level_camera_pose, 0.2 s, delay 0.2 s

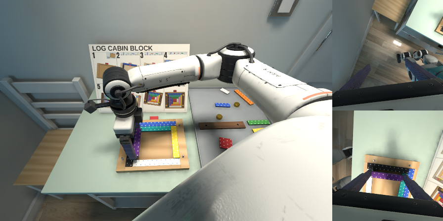R -116 467 275, 0 100 0, -3 0 100, 118. L -439 216 -149, 0 100 0, 82 0 57, 128. Base. Head -34 48. Camera 523, 0 74 67, 100 0 0
R471617319500600500497500600118 L390554213500600500582500557128 B500500500 E500500

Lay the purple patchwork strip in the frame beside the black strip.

R471620319500600500496500600108
